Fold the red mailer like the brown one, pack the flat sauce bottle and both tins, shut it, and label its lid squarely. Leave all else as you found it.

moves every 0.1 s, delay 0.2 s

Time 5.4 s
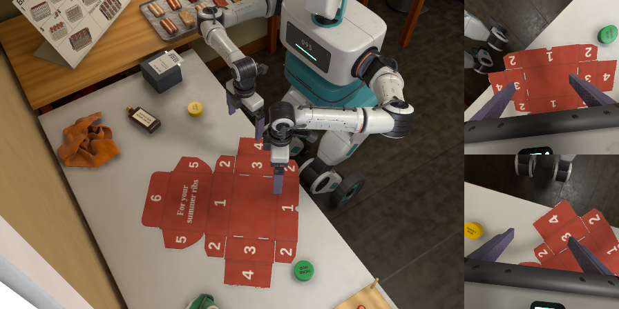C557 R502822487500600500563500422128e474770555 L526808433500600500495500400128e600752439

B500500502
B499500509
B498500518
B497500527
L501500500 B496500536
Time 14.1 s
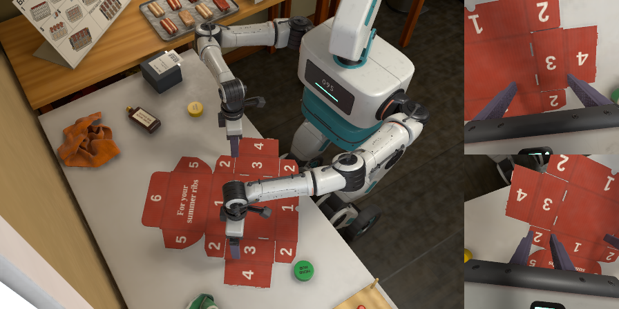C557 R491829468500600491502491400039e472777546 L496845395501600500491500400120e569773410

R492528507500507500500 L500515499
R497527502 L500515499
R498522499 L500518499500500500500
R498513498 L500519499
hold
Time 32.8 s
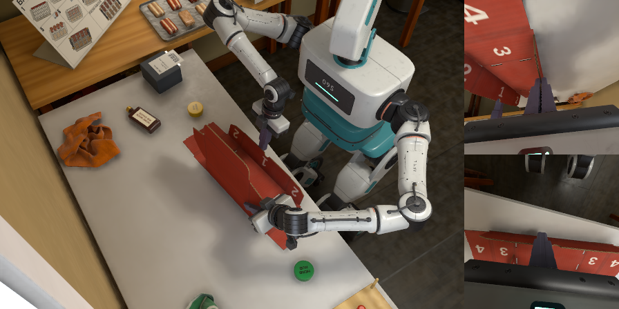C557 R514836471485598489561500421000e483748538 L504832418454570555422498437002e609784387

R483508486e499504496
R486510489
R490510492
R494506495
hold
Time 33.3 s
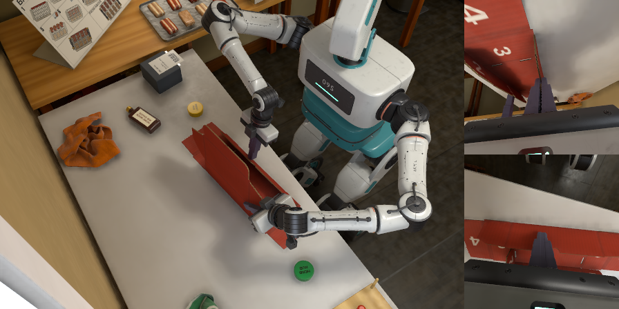C557 R506840465485598489561500421000e482751536 L504832418454570555422498437003e609784387

hold
hold
hold
hold
hold
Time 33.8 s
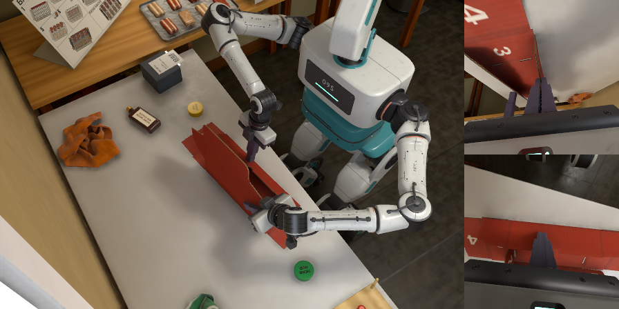C557 R506840465485598489561500421000e482752536 L503832418454570555422498437003e609784387

hold
hold
R500501499
R503496501
R508492505
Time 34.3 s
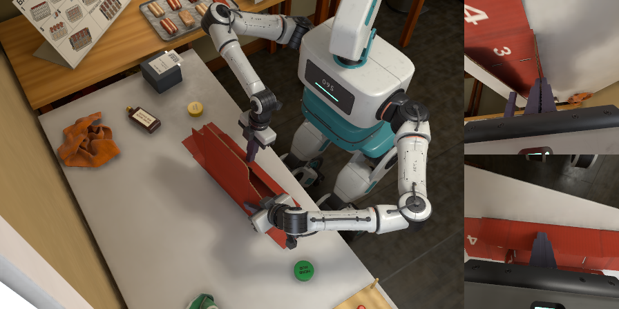C557 R506840465485598489561500421000e482752536 L503832418454570555422498437003e609784387

R513489509
R516489512
R519494515
R520499516
R518505519e503494503
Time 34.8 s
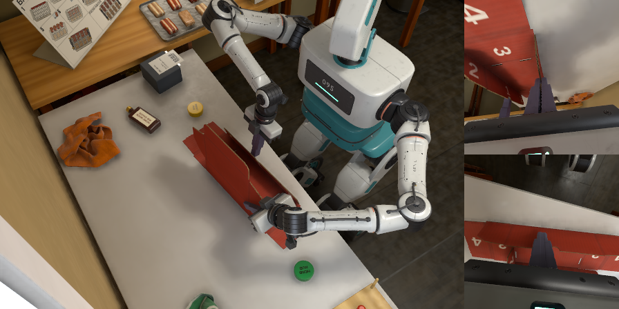C557 R513836471485598488561500421000e483748538 L504832419455570555421498438003e609784387

R513510523500500498500e499497509
R497511531500500493500
R480511538500499488500
R471511540500498484500
R470510537501498483500
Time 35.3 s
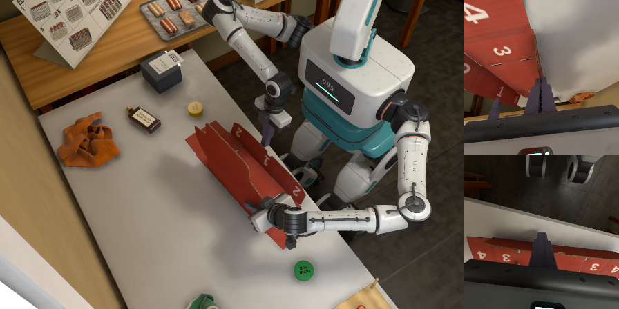C557 R516840483491599488561496421000e478752553 L504832419455570556421498439002e609784387

R473508531501499485500
R479506524500500489500
R488503513500500494500
R496501504
hold
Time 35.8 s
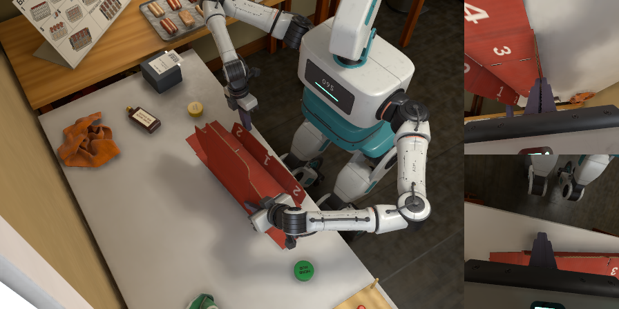C557 R503844500518597487559479422000e477768583 L504832419456570556421499439002e609784387

hold
hold
hold
R499500499
hold
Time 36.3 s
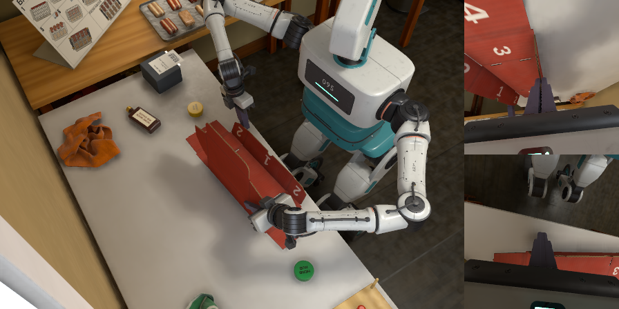C557 R503844501518597487559479422000e476768582 L504832419456570556421499439002e609784387

hold
hold
R494500496e500496496 L501506499500500498500
R488500492 L501506499501500497500
R483500489
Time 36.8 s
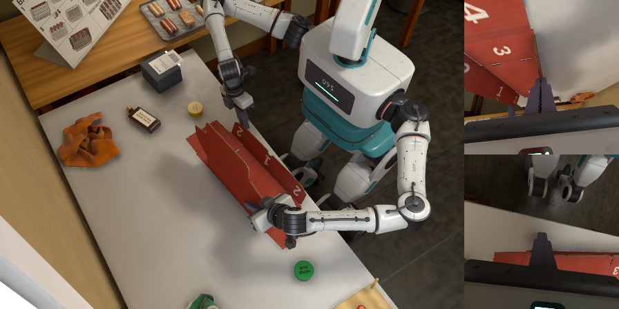C557 R501844500518598487559479422000e476767582 L504832419456570556421499439002e608784387

R479501487 L501506499500501498500
R479503484501500500500
R481504482
R485503478 L502506500
R488503476e497496476
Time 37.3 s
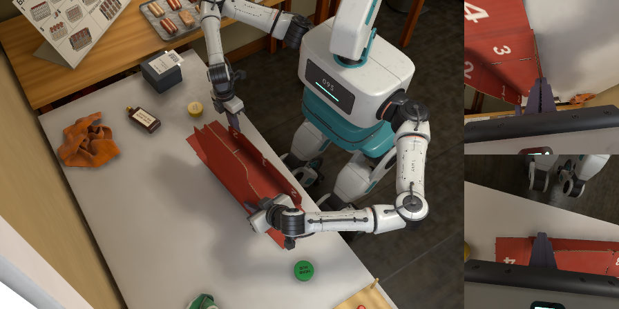C557 R493843493518597487560479423000e475767575 L504832419457570557421501439002e607784388

R494502474e498495474
R498501473e499495473
R504500474e499498475
R510500476e500498477
R515500480e501496480
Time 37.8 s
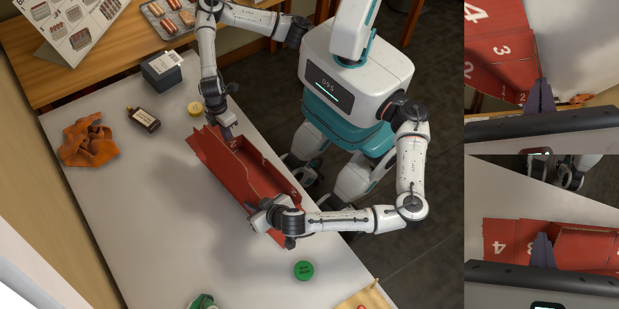C557 R489844480518598488559479422000e473765561 L504832419457570557421501439002e607784388

R520500484
R523500489
R523501493
R519500496
R514500499
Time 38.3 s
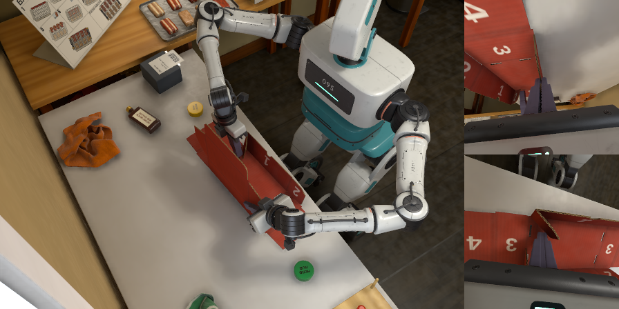C557 R500844471518598488559479422000e474763552 L504832419457570557421501439002e607784388

R507500500
R501500500
R493498500500503499500
R486496500500508498500
R480497503500512498500
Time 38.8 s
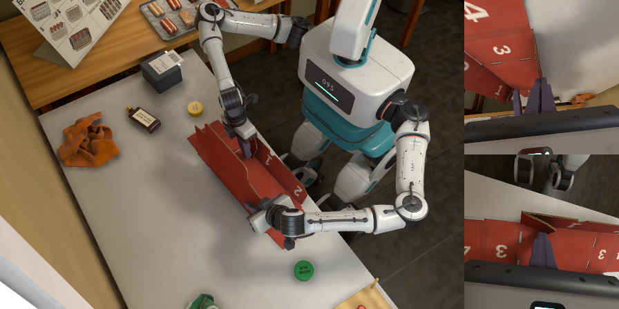C557 R503844471518598487558479421000e474763551 L504832419457570557420501439002e607784388

R476499507500514498500
R476500512500515498500e499502522
R478500516501515497500e500500525
R478498520500515497500e501502529
R477496524500516497500e502504533
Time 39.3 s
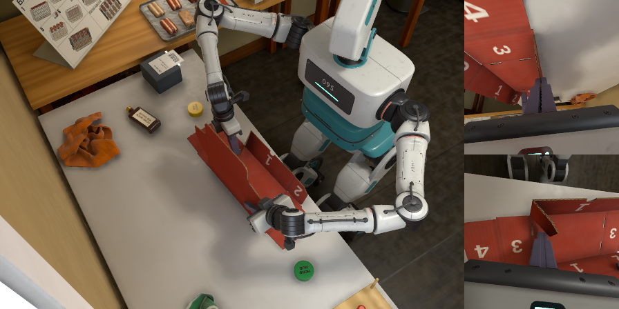C557 R492843475518597483537477410000e474764562 L504832419457570557421501439002e607784388

R476492526501517497500e504503532
R477491526503517496500e505502529
R482493526504516494500e505504525
R487495526504516493540e505505524
R490497527504516493540e506506525
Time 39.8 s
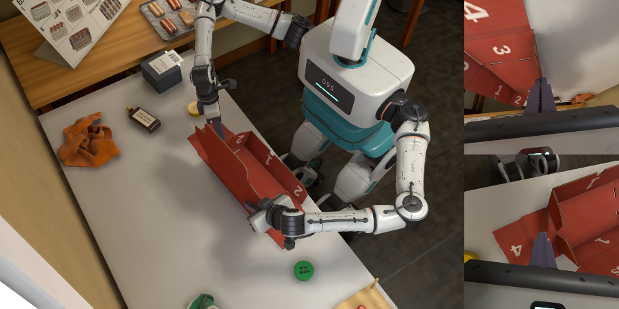C557 R479839490520596479503478403000e476766579 L504832419457570557421501439002e607784388

R491498528504516493540e507506524
R492500529504516493540
R491500529504516493540
R491500530504516493540
R490501529504516493537 L502505499
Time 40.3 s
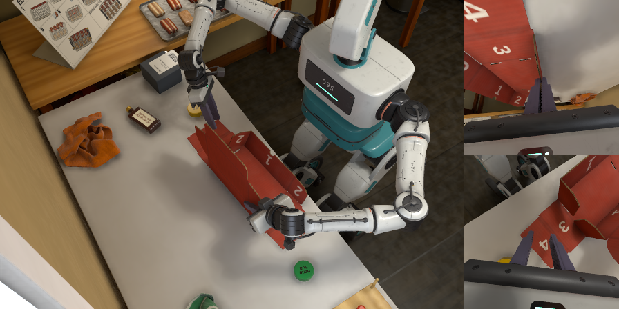C557 R475838506526594477470486406067e480770592 L504832419457570557421501439002e607784388

R492506525504516493500 L502502498501500500500
R495512518504515494500 L503499497503500502500
R498517509503512495500 L504494496505500504500
R499517502502509496500 L504489495506500505500
R500511500 L503489496506500505500
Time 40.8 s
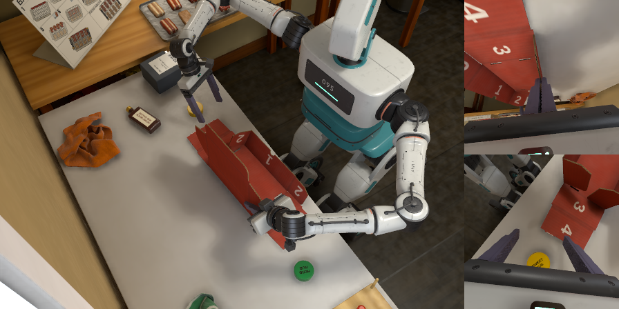C557 R471841517531592475445496417104e484776601 L505832418456567560421502439002e609786387

R500504500 L502492497505500504500
L501496498
R500500500
hold
hold
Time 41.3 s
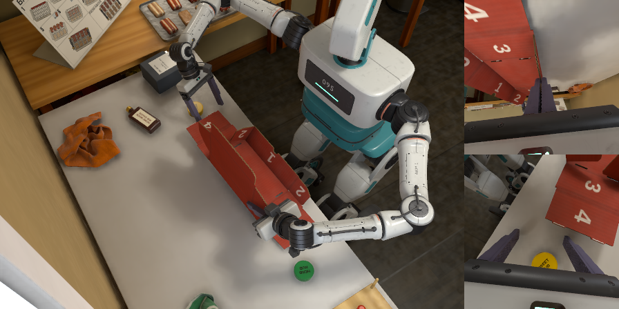C557 R471845518532591474440498420104e484777601 L506828417453560564420502439002e612788387

R508502491
R514503484e495493490
R511501487 L499502501499500500500
R504498495500501500500 L498505502498500499500
R503499497 L497507505496500498500
R504499494500502500500e499501499 L497510505495500497500e493493501
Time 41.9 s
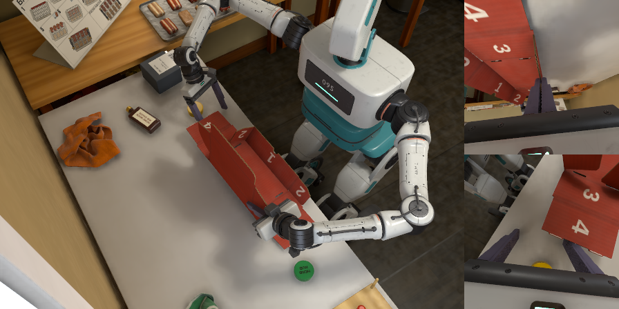C557 R475846513531591475440499420104e483775599 L506828416453562563421502439002e611787387

R507496489499504501500e500498500 L497510505495500496500
R510491485497506502500 L497509504496501497500
R514484481496507503500 L498507503497501498500
R517479477496507503500 L499506502498500499500
R518480477497505503500
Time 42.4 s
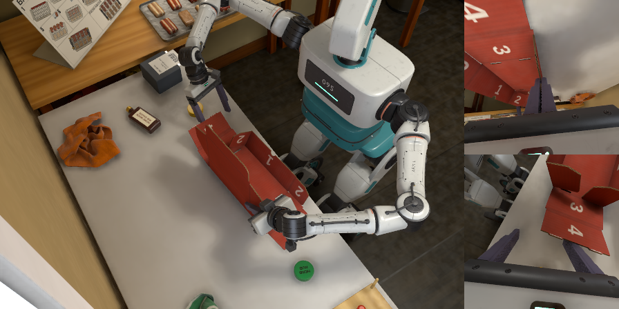C557 R479843508527591470433495426104e483774599 L504832418458570558421502439002e607784388

R517483478496503504500 L500506501
R515488480495502507500
R515491482494503510500
R517493480494505512500e500487494
R519495477495507512500e497479484
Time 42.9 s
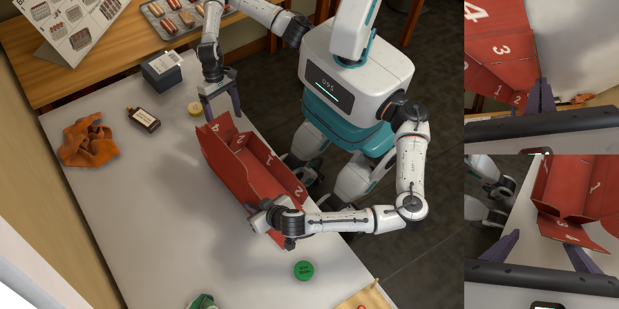C557 R489833495512591459428480433104e483770597 L504832419457570558420501439002e607784388

R521497475498509509500
R519499474501510506500
R505500475503509503500
R492501478502506501500
R486501478501501502500
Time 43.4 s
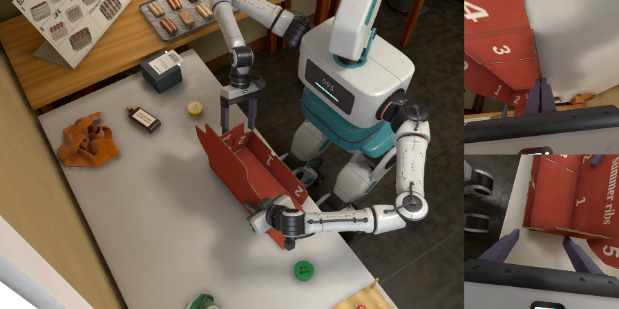C557 R496831482490590458423466446104e480756580 L504832419457570558420501440002e607784388

R487500478500497504500
R493500483500493504500e499496487
R499501490501491503500e500497491
R503501494504488503500e500497490
R505502494506485502500e499497487
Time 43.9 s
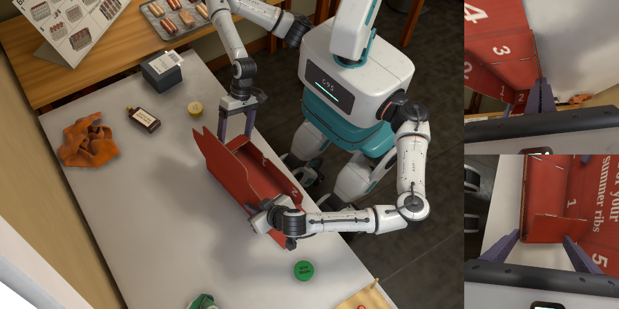C557 R492831474486590460427463442104e479753570 L504832418456570556422501438002e608784387

R504503495508485501500
R503504496509486500500
R503505498511487500500
R502506499512489499500
R502508499513492496500
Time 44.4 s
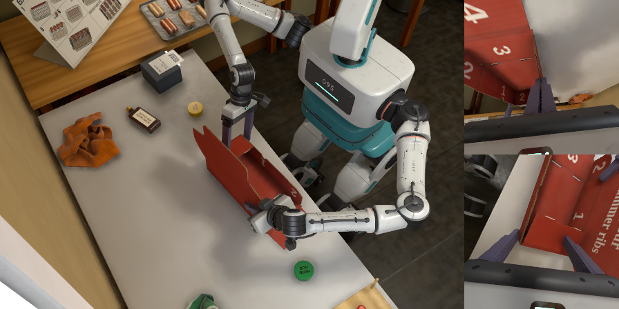C557 R495832472493596473447473420104e479751560 L504832418456570556422501438002e608784387

R502509499514494493500
R502510500513496492500
R502512501512499493500
R502517502507501495500
R501521502
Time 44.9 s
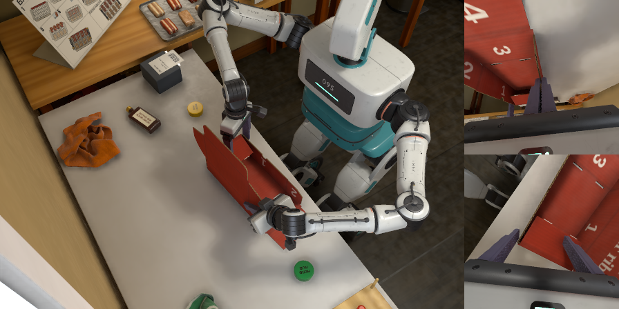C557 R496836472504600494453497412104e478753546 L504832418456570556422501438002e608784387

R500516502500501499500
hold
hold
hold
R499501501
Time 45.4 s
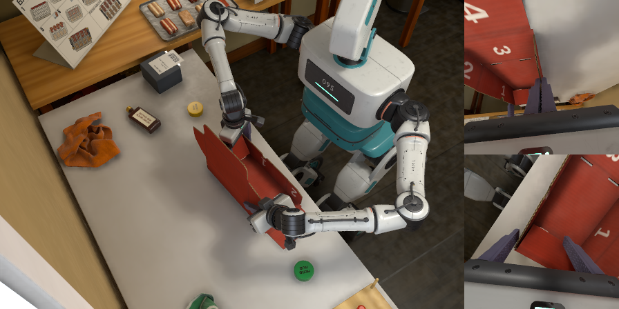C557 R497842472507600498452501412104e477756545 L504832419456570557421501438002e608784388

R499502504501496500500e501498501
R499503509501488501500
R500504512501483501500
R500504512501482501500
R498504510501482501500
